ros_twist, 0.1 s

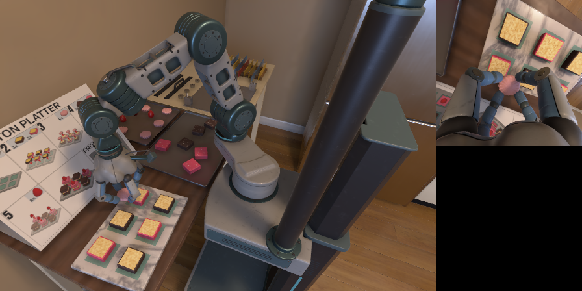R 399 192 84, 0 0 -100, 30 95 0, 41, tips 0 -30 157, 30 0 157, 0 29 157, -30 0 157. Base. Camera 19 500 645, 24 -72 -66, -93 -36 5

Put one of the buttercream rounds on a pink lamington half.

twist: {linear: {x: -0.043, y: 0.228, z: -0.006}, angular: {x: 0.01, y: -0.02, z: 0.17}}
gripper: {position: 0.026}
thumb: {thumb_x: 0.000, thumb_y: 0.000, thumb_z: 0.000}
index: {index_x: 0.000, index_y: 0.000, index_z: 0.000}
middle: {middle_x: 0.000, middle_y: 0.000, middle_z: 0.000}
ring: {ring_x: 0.000, ring_y: 0.000, ring_z: 0.000}
cmd_vel: {linear: {x: 0.000, y: 0.000}, angular: {z: 0.00}}
